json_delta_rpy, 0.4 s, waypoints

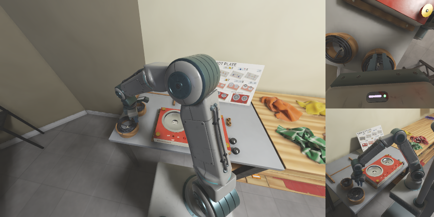R 361 390 92, 0 -6 -100, -90 -44 3, 15. Base. Camera 1 164 635, 65 11 -75, 17 -99 0

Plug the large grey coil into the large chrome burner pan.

{"arm": {"position": {"x": -20.9, "y": 62.9, "z": -1.9}, "rotation": {"roll": 2.9, "pitch": 0.6, "yaw": -26.0}}}
